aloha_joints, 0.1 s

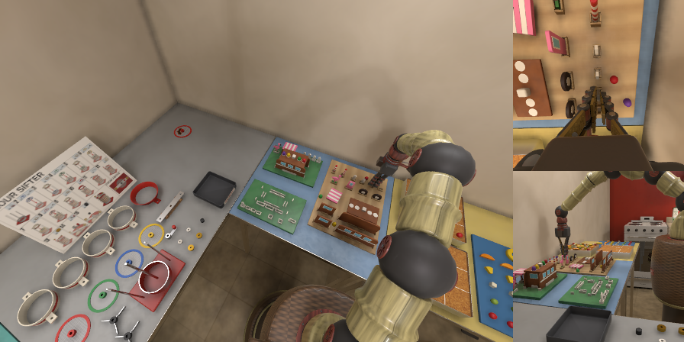R joints 20 50 19 60 0 51 -96, 731 -253 51, -1 0 -100, 97 -25 -1, 6. Torso joints 273. Base. Camera 53 203 935, 57 12 -81, 21 -98 0
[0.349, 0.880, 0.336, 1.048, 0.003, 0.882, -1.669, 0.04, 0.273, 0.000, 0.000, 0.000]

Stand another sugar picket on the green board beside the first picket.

[0.347, 0.851, 0.333, 1.062, 0.003, 0.899, -1.667, 0.05, 0.273, 0.000, 0.000, 0.000]
